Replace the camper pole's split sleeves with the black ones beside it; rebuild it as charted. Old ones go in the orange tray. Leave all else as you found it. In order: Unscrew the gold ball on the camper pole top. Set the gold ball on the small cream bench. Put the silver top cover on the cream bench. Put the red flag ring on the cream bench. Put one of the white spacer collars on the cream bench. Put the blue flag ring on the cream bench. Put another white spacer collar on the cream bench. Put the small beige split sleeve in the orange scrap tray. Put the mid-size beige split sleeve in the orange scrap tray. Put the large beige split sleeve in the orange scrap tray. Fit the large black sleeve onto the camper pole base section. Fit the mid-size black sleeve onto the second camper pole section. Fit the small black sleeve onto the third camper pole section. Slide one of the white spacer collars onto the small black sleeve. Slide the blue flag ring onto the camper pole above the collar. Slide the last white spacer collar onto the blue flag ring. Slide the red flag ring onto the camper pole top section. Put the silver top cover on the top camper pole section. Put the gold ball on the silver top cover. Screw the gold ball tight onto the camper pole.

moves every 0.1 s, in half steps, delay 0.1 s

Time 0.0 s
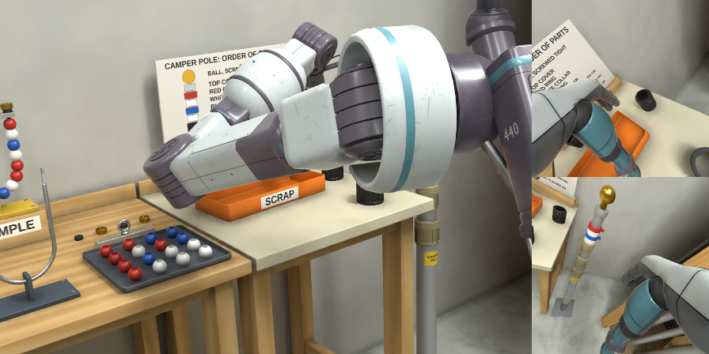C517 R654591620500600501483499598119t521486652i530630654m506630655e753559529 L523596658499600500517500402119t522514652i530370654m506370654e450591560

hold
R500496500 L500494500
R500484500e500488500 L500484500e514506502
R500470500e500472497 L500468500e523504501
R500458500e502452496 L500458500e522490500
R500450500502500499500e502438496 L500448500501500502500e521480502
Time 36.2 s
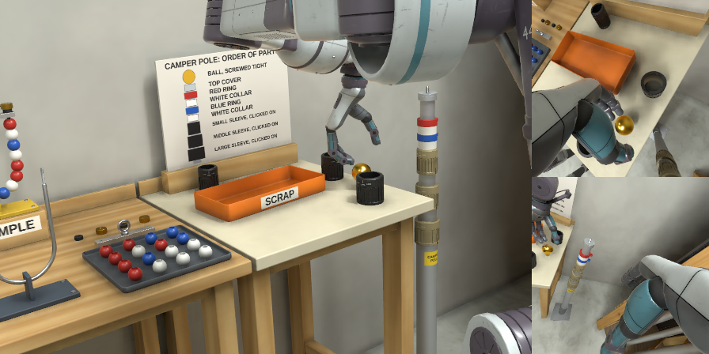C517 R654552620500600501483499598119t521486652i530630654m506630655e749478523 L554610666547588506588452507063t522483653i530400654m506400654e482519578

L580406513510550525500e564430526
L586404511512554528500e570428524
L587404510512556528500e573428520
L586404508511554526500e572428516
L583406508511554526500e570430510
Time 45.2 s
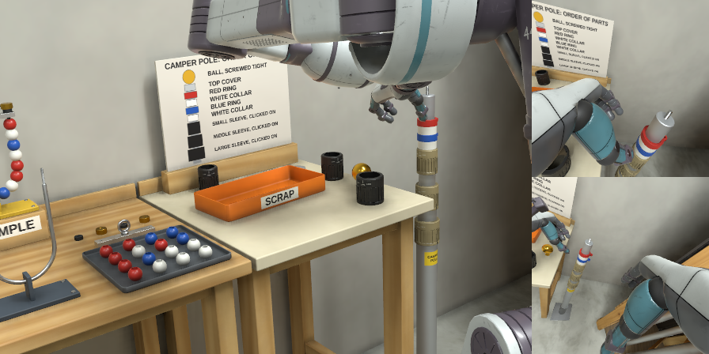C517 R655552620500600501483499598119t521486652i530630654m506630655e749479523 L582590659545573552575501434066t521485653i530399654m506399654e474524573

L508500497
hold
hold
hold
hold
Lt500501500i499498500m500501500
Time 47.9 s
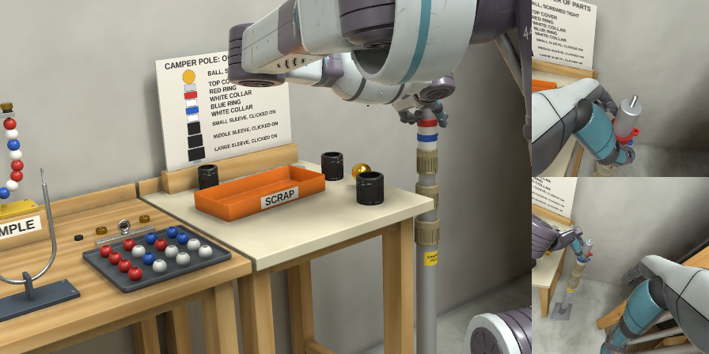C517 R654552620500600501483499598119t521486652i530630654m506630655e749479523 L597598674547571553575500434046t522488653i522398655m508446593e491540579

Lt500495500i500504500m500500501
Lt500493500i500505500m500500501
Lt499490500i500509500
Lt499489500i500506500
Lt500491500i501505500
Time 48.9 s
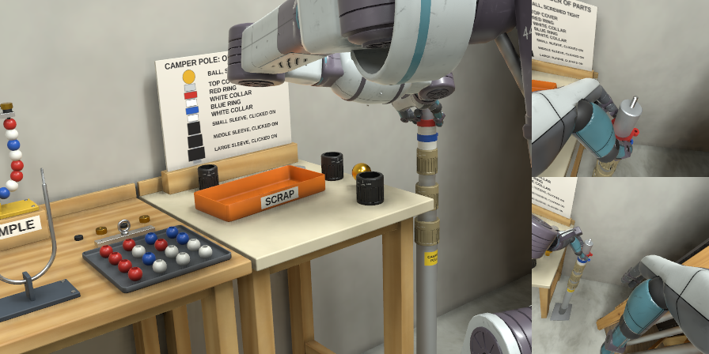C517 R654552620500600501483499598119t521486652i530630654m506630655e749479523 L597598674547571553575500434028t521477653i522411655m509446590e491539579

Li502516497m500500496
Lm500500496
Lm500500496
hold
L500498500t502482497m500500496
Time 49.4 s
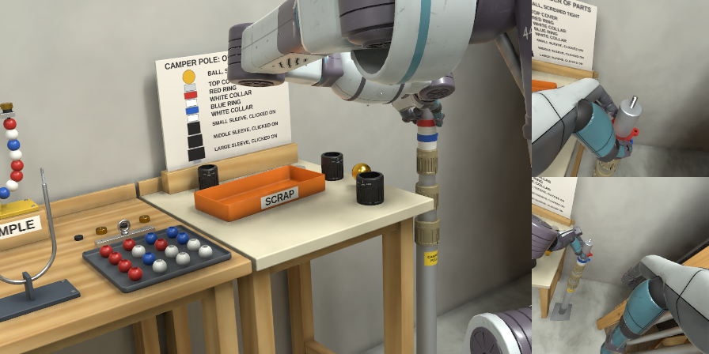C517 R654552620500600501483499598119t521486652i530630654m506630655e749479523 L597598674547571553575500434028t521477653i522411655m509446584e491539579

L500480500
L500454500e495476503
L501428502m500499498e493460507
L500412500e491452508
L500412497e492452506
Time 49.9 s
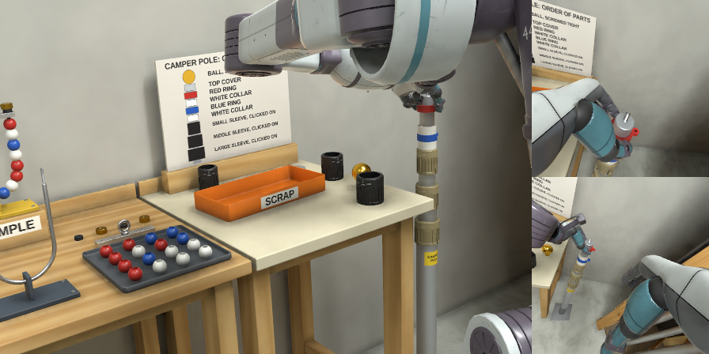C517 R654552620500600501483499598119t521486652i530630654m506630655e749479523 L597586674547571553575500434028t521477653i522411655m509445580e490535579

L499412498e491452504
L485420486e478454496
L467432467e456462486
L442450445e429472469
L422484423500504500500e405490451
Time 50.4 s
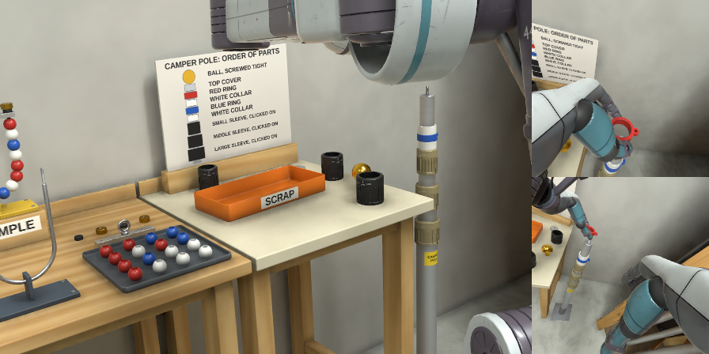C517 R655552620500600501483499598119t521486652i530630654m506630655e749479523 L592565669547571553575500434028t522477653i522411655m509445579e484522579

L416524417499508498500e397510440
L422566423499512498500e405530434
L429588430500512500500e413540431
L433592435500514500500e420540427
L434596434497514500500e425542423
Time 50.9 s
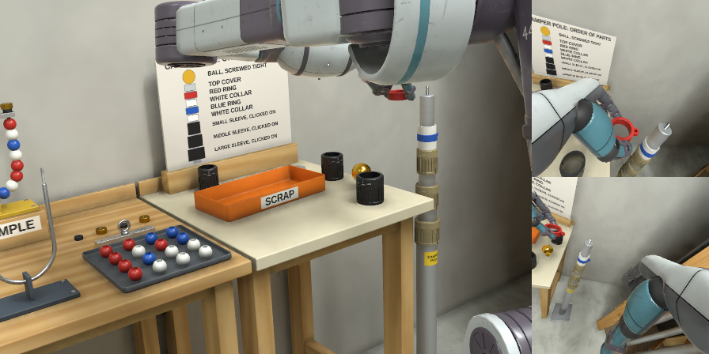C517 R654552620499600501483499598119t521486652i530630654m506630655e749479523 L572578648551570549569501428028t522477653i522411655m509445579e459526563

L433592432499514498500e428538418
L433592432500514500500e432536416
L432592433500512500500e438532414
L432594433499512498500e441530412
L434592436500514500500e447526410
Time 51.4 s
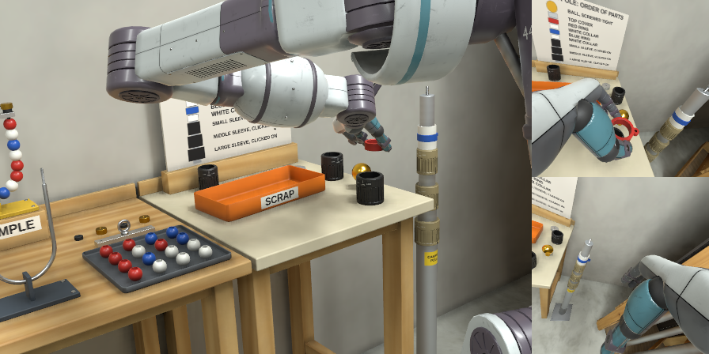C517 R654552620499600501483499598119t521486652i530630654m506630655e749479523 L554603629557571542560500420028t522476653i522411655m509445579e440536540

L444590444500512500500e462526424
L456582458499508498500e476524444
L472582471499506498500e490530465
L484574484e501534480
L492556496e507530493
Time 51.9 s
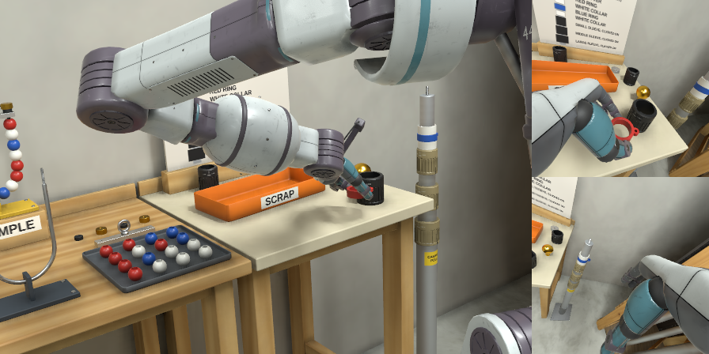C517 R654552620500600501483499598119t521486652i530630654m506630655e749479523 L542627617560571537552500415028t522477653i522411655m509445579e432544523

L499544498e507522500
L500530500
L500520500
L497512500
L499510498
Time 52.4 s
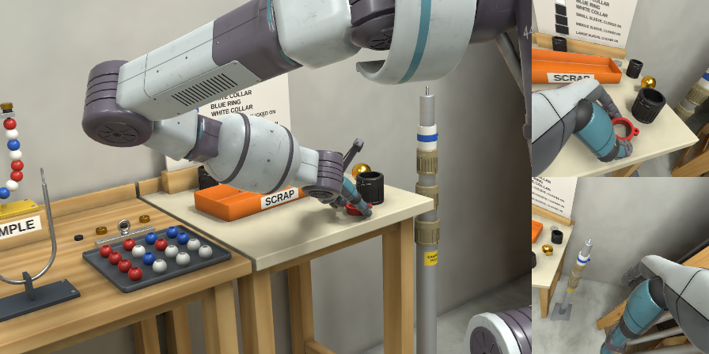C517 R654552620500600501483499598119t521486652i530630654m506630655e749478523 L542635617561570537552500415028t523477653i523411655m509445579e433549522

hold
hold
L500504500t500489498i501510498
L500500500t500498500i500502500
Lt500501500i500499500
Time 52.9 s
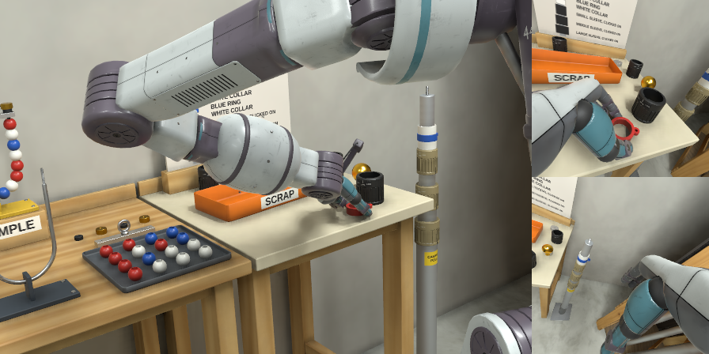C517 R654552620500600501483499598119t521486652i530630654m506630655e749478523 L542635617561570537552500415029t523477653i523411655m509445579e433550522

hold
L500500500t500500499i500499500
Lt500501500i500499500
Lt500503500i499496500
L498496501t500507500i499490499m500501506
L495478496t499508500i498486499m500502509
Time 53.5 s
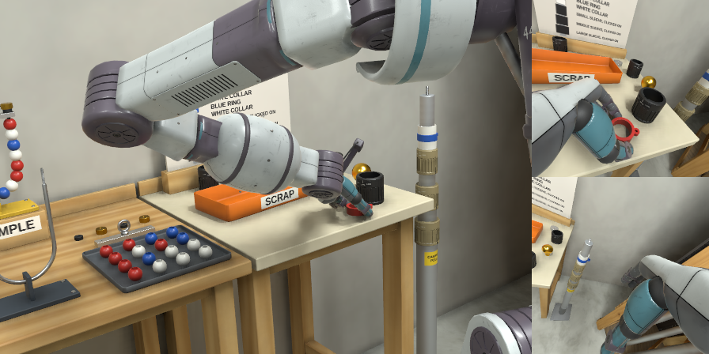C517 R654552620500600501483499598119t521486652i530630654m506630655e749478523 L542635617560571537552500415033t523480653i523409655m509445579e433550522

L491458494t499505500i499491500m500502509e484470491
L487446492t499501500i499498500m500500507e480462489
L488440494t499498500i500503500m500499506e481462487
L497438502500498500500t500495500m500499503e487466495
L510438515500496500500t500491499i501507500m500499499e499472513
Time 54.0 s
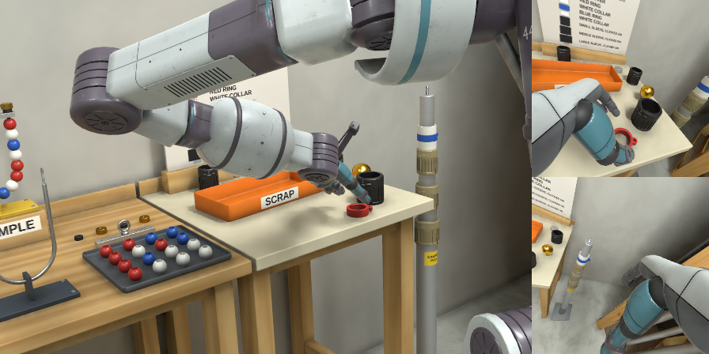C517 R654552620500600501483499598119t521486652i530630654m506630655e749479523 L539624615560571537553500415043t521486653i521398654m509446591e429543519

L537450535498494501500t500499500i500501500m500500501e521488548
L563458559500490500500t500502500m500500501e544502581
L581466575500486500500e565510604
L589466582500486500500e579512610
L590468584498484501500e588512609
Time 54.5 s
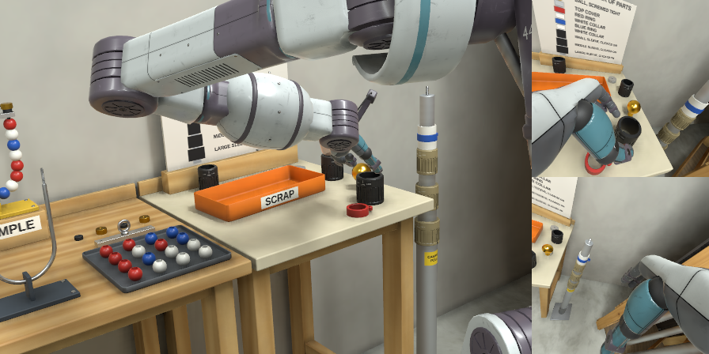C517 R654552620500600501483499598119t521486652i530630654m506630655e749478523 L551610627557570542559500420040t521483653i521400654m509446593e437540534

L590468584500484503500e596510603
L592464582501484502500e602506597
L590468581501484502500e605504588
L585476577500486500500e601504576
L576478574500488500500e595502563
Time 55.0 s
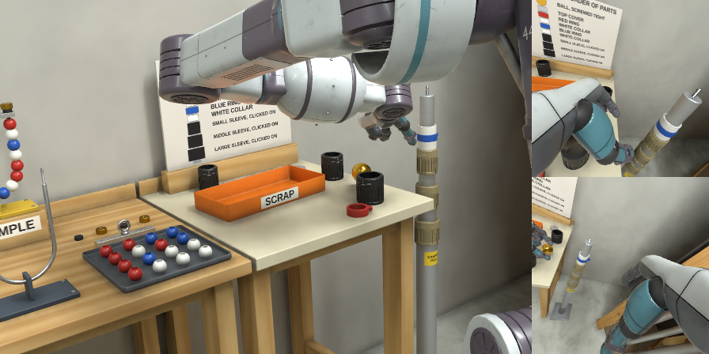C517 R654552620500600500483500598119t521486652i530630654m506630655e749478523 L575602650551571549570500429040t522484653i521400654m509446593e462542561

L561492560501492502500e579506547
L550500551503494500500e566508535
L542510546e557510526
L539516546t500498500i500502500e552510522
L535516539t500495500i500505500e547510518
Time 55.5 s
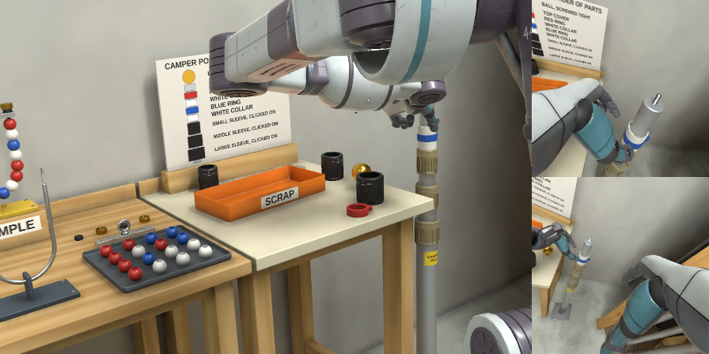C517 R654552620500600501483499598119t521486652i530630654m506630655e749478523 L591600667547571553575500434040t522484653i521400654m509446593e483543574

L529516531t500491500i501508500e539510514
L515508519t500489500i501510500
Lt500494500i501507500
Lm500500499
L499500498t501493499i501508499m500500496
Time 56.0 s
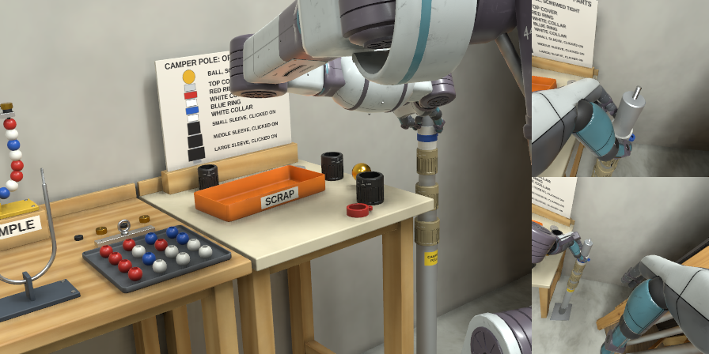C517 R654552620500600501483499598119t521486652i530630654m506630655e749479523 L597602674547571553575500434026t521474653i522409655m509446593e491545577

Lt501486497i501514497
Lt501486497m500500496
Lt501483497i502516497m500500496
Lm500500496
Lm500500496
